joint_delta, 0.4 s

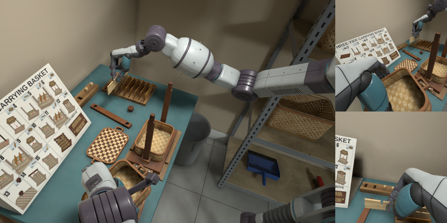R joints 48 29 -16 84 34 -69 32, 855 -312 157, 10 32 -94, 97 -25 2, 0, tips 21 48 153, 25 67 155, 9 55 80. L joints 75 63 -77 112 77 -42 27, 628 182 185, -15 -31 -94, -90 44 0, 119, tips 23 24 147, 30 -117 154, 6 -115 154. Torso joints 542. Base. Camera 487 456 795, 10 -71 -69, -95 -28 15

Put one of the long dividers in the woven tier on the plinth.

R466472481628440431591500t501510497i501490497m500500499 L500500500500499499501486t498495501i501501500m500513499 B500500500
